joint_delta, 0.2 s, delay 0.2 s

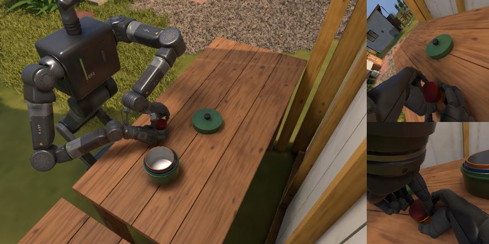R joints 13 32 -43 121 -153 41 -106, 386 13 874, 0 83 -56, 100 0 0, 49, tips 15 13 124, 24 78 125, 6 76 125, -10 43 56, -22 42 51. L joints 98 1 -112 97 87 -104 170, 384 25 906, 0 0 -100, -26 -97 0, 35, tips 15 -11 124, 15 -79 125, 6 -44 74, -10 -40 65, -22 -40 59. Torso joints 308. Base. Camera 932 -595 1792, -38 56 -73, 84 54 -3

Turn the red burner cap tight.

R500500500501500501501485t504544486i498477495m499480494r500500500l501499500 L517507485548456528451484t502468494i503530493m500500495r500500496l501499497 B500500500
